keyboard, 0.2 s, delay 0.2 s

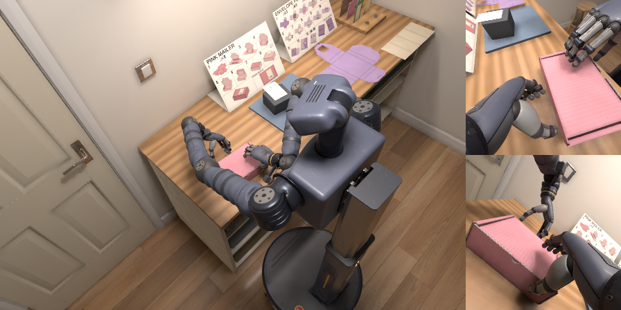R -43 1282 850, -30 91 27, -68 -40 61, 80, tips 15 -1 125, 21 95 126, 4 94 125, -12 95 121, -28 96 107. L -193 1301 913, 12 87 -48, -74 -24 -63, 72, tips 15 -3 124, 21 -90 125, 4 -90 126, -13 -91 121, -27 -92 108. Base. Camera 2184, -9 82 57, 99 11 0

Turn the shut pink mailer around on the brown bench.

R> w1 L> d3 f3 w1 i3 l2
